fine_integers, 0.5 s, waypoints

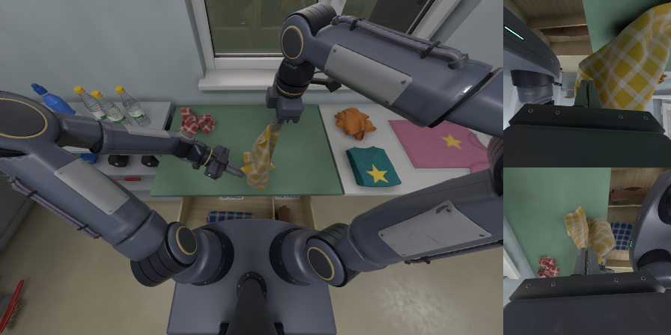R 379 -72 1131, 10 8 -99, -99 -7 -11, 2. L 328 42 929, -16 -80 -58, 98 -21 1, 2. Base. Head 0 60. Camera 39 0 1481, 50 0 -87, 0 -100 0
37873,-7205,113145,-22069,20512,-319,241,32841,4246,92898,18425,14824,-9454,193,0,0,0,2,10504

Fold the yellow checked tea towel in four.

38997,-8333,114515,-22753,19857,-743,0,32977,8935,101162,19078,17452,-5942,47,-21,-3,0,3,10501
